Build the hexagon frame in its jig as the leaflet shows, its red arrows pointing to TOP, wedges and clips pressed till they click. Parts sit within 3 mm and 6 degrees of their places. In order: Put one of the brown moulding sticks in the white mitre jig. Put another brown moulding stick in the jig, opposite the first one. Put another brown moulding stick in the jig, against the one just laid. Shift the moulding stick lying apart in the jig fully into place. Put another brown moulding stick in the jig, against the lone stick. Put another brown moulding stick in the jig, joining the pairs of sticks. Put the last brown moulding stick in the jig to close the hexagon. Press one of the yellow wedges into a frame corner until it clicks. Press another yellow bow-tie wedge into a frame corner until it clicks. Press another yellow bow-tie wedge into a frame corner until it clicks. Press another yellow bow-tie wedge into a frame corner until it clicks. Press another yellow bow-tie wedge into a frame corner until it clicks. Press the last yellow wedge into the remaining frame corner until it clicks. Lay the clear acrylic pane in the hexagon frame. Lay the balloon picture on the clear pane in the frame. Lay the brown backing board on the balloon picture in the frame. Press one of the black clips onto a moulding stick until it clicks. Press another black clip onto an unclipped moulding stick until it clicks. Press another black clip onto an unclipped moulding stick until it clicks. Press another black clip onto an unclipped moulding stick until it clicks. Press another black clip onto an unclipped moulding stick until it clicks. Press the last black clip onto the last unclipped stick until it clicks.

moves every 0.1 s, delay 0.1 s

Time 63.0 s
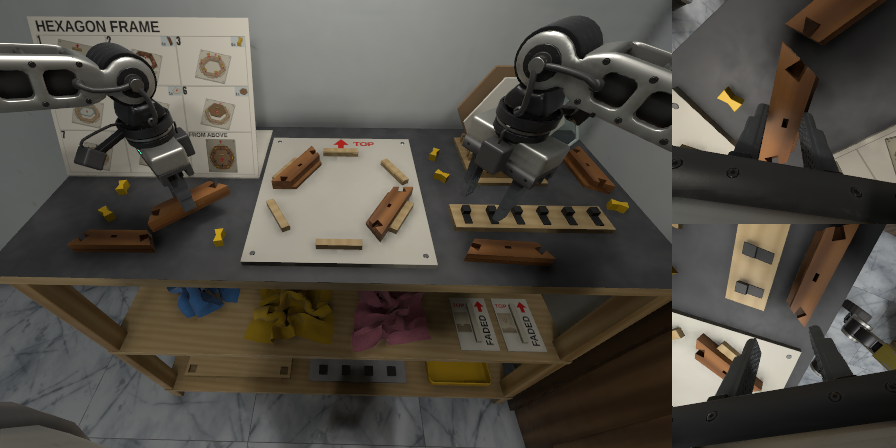C548 R561585338500600501552501414052e602535279 L438595352500600500435500576033e394521298

L554500494500516500500e528493525
L554500495500516499500e530493524
L553499495500515499500e534495524
L553499495500515500500
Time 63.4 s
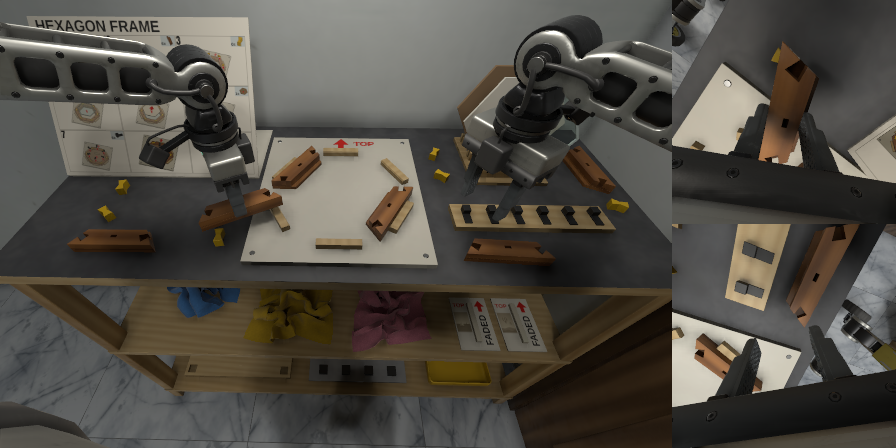C548 R561585338500600500552500414052e602535279 L464595349500600500458500591033e406518309

L554500494500516500500
L554500494500516499500
L553500495500515499500
L550499495500515500500
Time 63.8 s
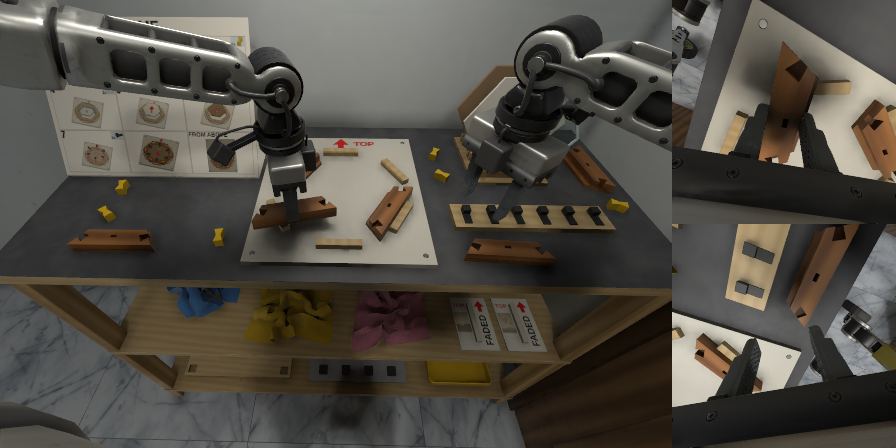C548 R561585338500600500552500414052e602535279 L488595346500600500481500598033e423518318

L545500495500515500500
L533501497500513499500
L520502498500509499500e518500503
L509502499
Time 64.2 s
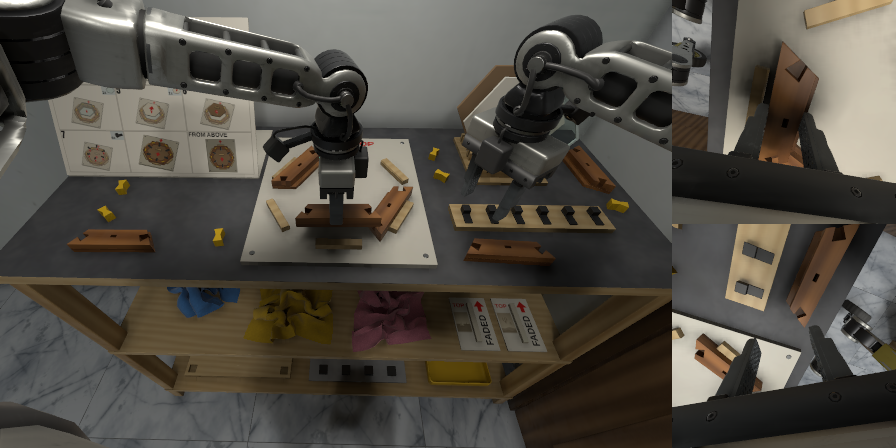C548 R561585338500600500552500414052e602535279 L505595344500600499502501600033e439519322

L503500500501501500500
hold
hold
L499500500
L498501498
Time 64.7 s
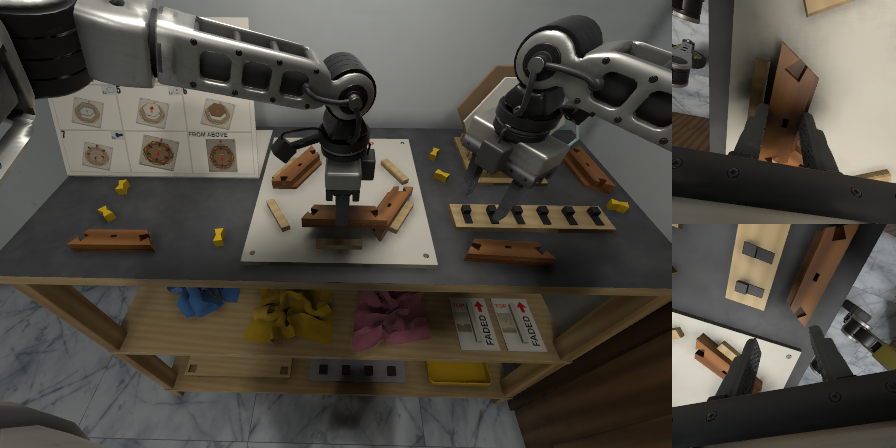C548 R561585338500600500552501414052e602535279 L507596344500600500504500600033e442519323

L497501496
L497501496
L497500496
L496501496
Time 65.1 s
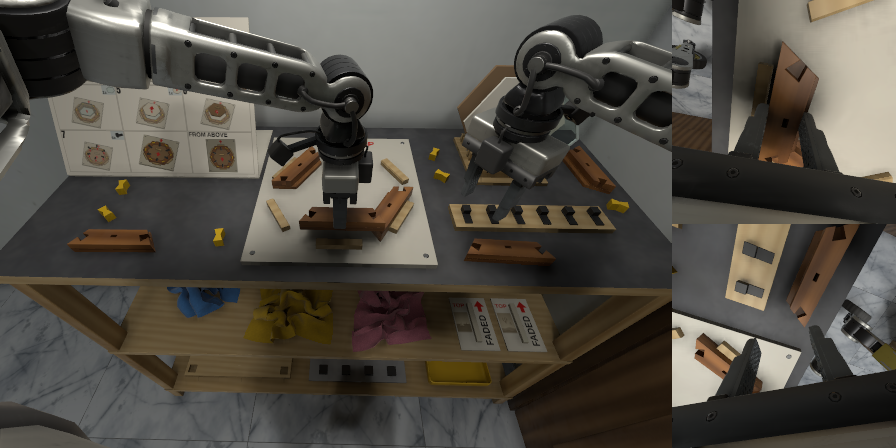C548 R561585338500600500552501414052e602535279 L506596343500600500504500600033e440518323

L497502497500499500500
L499504498
L500505499
L500506500
